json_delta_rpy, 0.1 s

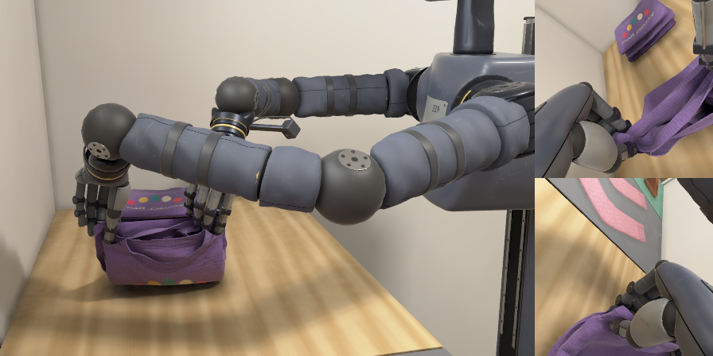R 523 199 927, 28 2 -96, -1 100 2, 2, tips 15 34 125, 22 52 126, 3 50 127, -12 47 122, -28 49 109. L 685 219 928, 18 -13 -98, -20 97 -16, 2, tips 13 -33 124, 21 -49 125, 2 -49 126, -13 -47 122, -28 -49 109. Base. Camera 466 1143 1226, -3 -97 -23, -100 3 -2

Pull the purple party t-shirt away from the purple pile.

{"right": {"position": {"x": 1.1, "y": -4.7, "z": 5.5}, "rotation": {"roll": 0.4, "pitch": 0.4, "yaw": 0.0}, "grip": 0.00}, "left": {"position": {"x": 1.4, "y": -4.7, "z": 5.5}, "grip": 0.00}}
